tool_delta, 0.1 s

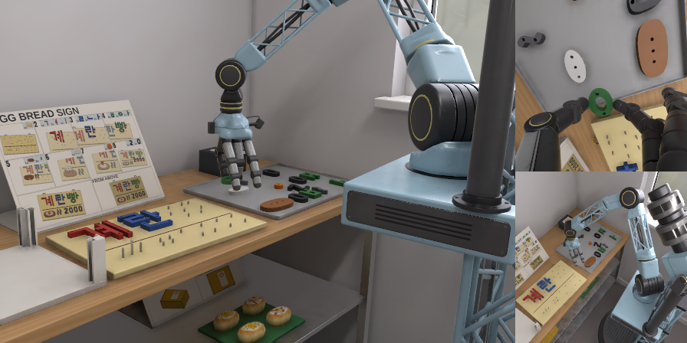R -64 409 1537, 0 100 1, 45 1 -89, 41, tips 0 -34 175, 30 108 169, 0 31 178, -30 109 169. Camera 490, 1 25 97, 100 -3 0

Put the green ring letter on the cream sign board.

R446540499500499500485t500503499i500500500m500496499r500500500
